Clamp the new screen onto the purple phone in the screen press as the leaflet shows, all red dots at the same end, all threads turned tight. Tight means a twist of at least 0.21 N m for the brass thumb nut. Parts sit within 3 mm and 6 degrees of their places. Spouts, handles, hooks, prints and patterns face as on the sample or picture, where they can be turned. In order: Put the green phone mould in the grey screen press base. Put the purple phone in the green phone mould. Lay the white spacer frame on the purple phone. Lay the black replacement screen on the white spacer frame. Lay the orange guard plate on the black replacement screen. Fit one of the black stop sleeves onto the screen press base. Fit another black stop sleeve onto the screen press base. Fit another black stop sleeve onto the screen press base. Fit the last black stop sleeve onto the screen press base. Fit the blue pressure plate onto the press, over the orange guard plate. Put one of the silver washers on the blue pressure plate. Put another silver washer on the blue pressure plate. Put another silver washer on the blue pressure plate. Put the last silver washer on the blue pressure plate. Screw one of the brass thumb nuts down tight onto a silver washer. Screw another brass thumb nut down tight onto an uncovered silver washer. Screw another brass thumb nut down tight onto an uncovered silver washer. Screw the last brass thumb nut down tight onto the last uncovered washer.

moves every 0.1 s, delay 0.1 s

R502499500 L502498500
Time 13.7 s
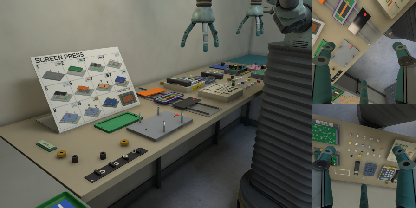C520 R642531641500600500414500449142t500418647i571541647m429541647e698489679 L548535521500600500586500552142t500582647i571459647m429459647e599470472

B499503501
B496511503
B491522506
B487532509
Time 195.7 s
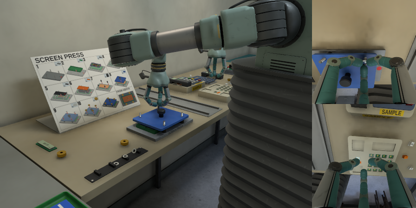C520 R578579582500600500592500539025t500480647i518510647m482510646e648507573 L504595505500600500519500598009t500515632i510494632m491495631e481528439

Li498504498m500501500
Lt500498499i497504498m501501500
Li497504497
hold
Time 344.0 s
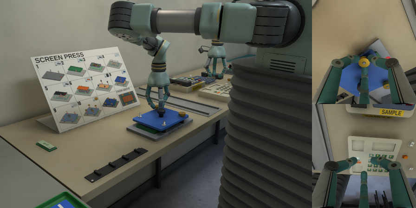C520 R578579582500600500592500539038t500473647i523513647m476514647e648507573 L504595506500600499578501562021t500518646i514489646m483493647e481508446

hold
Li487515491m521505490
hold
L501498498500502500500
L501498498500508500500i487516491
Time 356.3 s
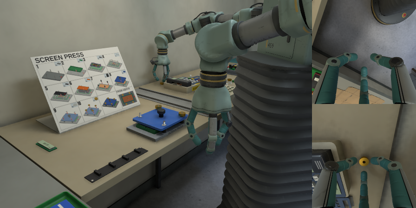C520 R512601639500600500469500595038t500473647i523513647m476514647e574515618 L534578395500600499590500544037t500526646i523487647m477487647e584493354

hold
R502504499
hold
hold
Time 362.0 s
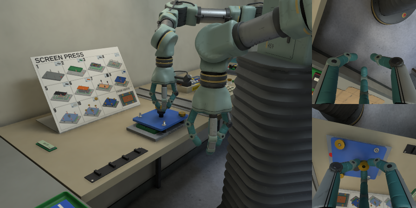C520 R509585472500600501416501446021t500481646i516509646m483510646e523505536 L534579395500600499590500544037t500526646i523487647m477487647e585493353

R501512483500494501500
Ri488492493m511492494
R501502499499499500500
hold
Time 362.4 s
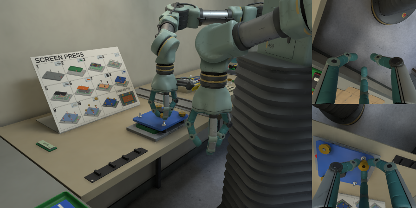C520 R509588465500600501420500440021t500481646i516509646m483510646e523507531 L534579395500600499590500544037t500526646i523487647m477487647e584493353

hold
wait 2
R501499502
R501499503
R502499504
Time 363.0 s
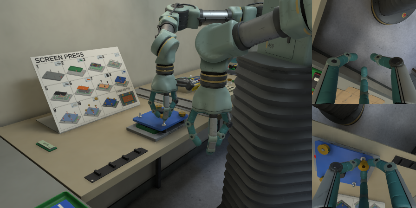C520 R509588465500600500420500440021t500481647i515509646m483510646e523508531 L534579395500600499590500544037t500526646i523487647m477487647e584493353

hold
R501499502
hold
hold
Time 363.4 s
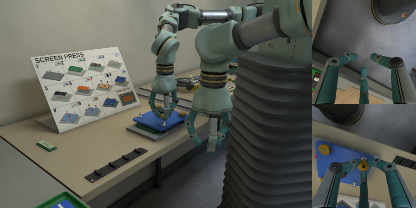C520 R509588466500600500420500440021t500481647i515509646m483510646e523508531 L534579395500600499590500544037t500526646i523487647m477487647e584493353

hold
R502502500
R503505500
R503508500
R503507501
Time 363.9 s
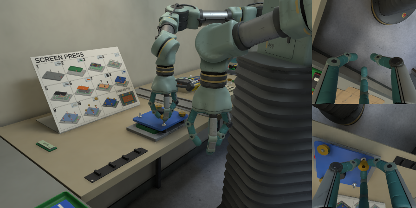C520 R509590465500600500420500440021t500481647i515509646m483510646e523508531 L534579395500600499590500544037t500526646i523487647m477487647e584493353

R502505501
Rt500512494m512493494
hold
hold
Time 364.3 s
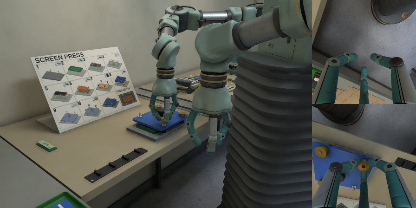C520 R509592465500600500420500440021t500482646i515509646m483510646e523510531 L534579395500600499590500544037t500526646i523487647m477487647e584493353

hold
R501502501
R501505501499502500500
R501506501499515500500
R501503501500531500500e501513502
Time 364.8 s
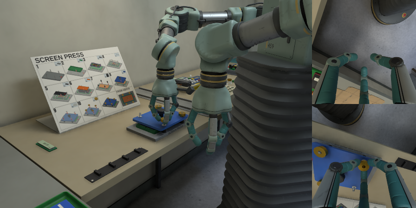C520 R509592465500600500420500440021t500482646i515509646m483510646e523510531 L534579395500600499590500544037t500526646i523487647m477487647e584493353

R501500501500550500500
R502499501500565500500
R502499501500574500500
R502499501500577500500
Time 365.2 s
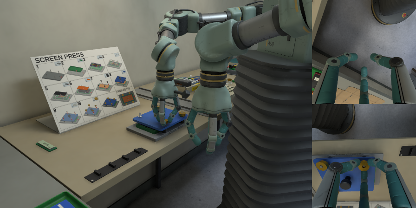C520 R509593466500600500402500479021t500482646i515509646m483510646e524514532 L533578395500600499590500544037t500526646i523487647m477487647e584492353

R502499501500579500500
R502499501500579500500
R502499501500580500500e502522503
R502499501500579500500
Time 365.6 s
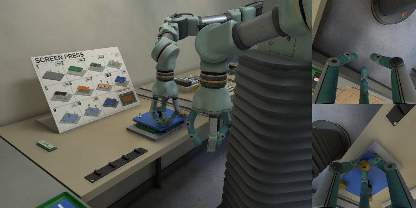C520 R509594466500600500426500567021t500482646i516509646m483511646e524520533 L534579395500600499590500544037t500526646i523487647m477487647e584492353

R502499501500579500500
R502498501500579500500
R502499501500580500500t500510495m510490494
R502499501500580500500
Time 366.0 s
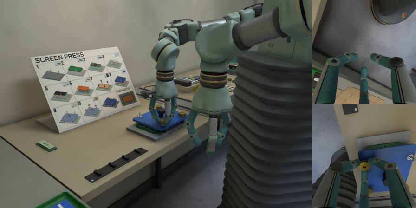C520 R509594465500600500491500600021t500482646i517509646m484511646e525524534 L534579395500600499590500544037t500526646i523487647m477487647e584493353

R502499501500579500500e505523499
R502499500500579500500
R502499500500579500500i485493493m509491495
R502499500500580500500
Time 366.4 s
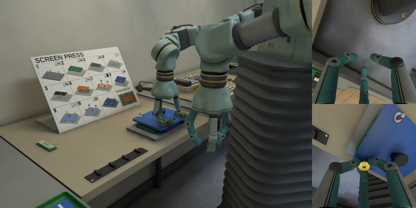C520 R509594466500600500570500572021t500482646i517508646m484510646e526531534 L534579395500600499590500544037t500526646i523487647m477487647e584493353

R502498500500579500500
R502499500500579500500e508525495
R502499500500578500500
R502499500500577500500e507519495
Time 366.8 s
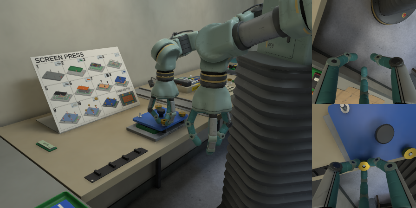C520 R509594466500600500599500484021t500481646i517508646m483510646e528539533 L534579395500600499590500544037t500526646i523487647m477487647e584493353

R502499500500576500500e504510496
R502499500500576500500e502504497
R502499500500576500500e500500497
R502499500500575500500e500500497
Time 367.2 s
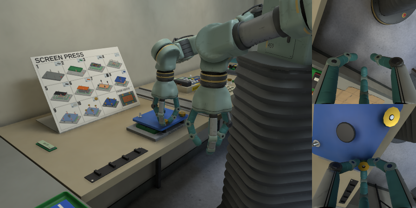C520 R509594466500600500563500422021t500481646i516508646m483509646e529542533 L534579395500600499590500544037t500526646i523487647m477487647e584493353

R501499501500570500500e499498499
R501498501500563500500i488494494m511493495e498495499
R501498501500546500500
R501499501500528500500
